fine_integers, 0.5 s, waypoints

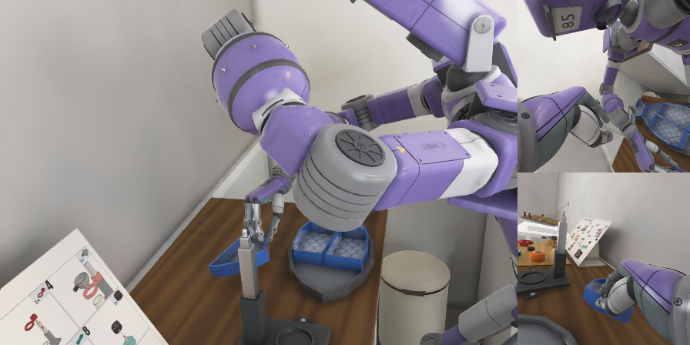R 485 80 890, -6 47 -88, 71 64 30, 0, tips 18 41 123, 21 57 126, 5 52 124, -12 49 121. L 441 94 1172, 25 -37 -90, 46 86 -22, 16, tips 15 -31 125, 21 -63 125, 4 -62 125, -13 -63 121. Base. Camera 206 916 1417, 29 -87 -39, -96 -28 -8
48521,8036,89002,-10704,-26260,-6272,0,1753,4086,12313,2060,5704,12618,521,5238,12403,-1217,4922,12141,44074,9407,117201,6108,27069,-4425,1609,1494,-3145,12471,2149,-6275,12543,441,-6233,12482,-1252,-6281,12118,0,0,0

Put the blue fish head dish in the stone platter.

43734,12162,89175,-15907,-24399,-7359,0,1655,7087,10712,1960,3206,11319,511,4423,11920,-1197,4541,11936,44063,9383,117234,6105,27063,-4424,1660,1486,-3155,12471,2151,-6270,12544,487,-6272,12471,-1250,-6228,12113,-13,2,0
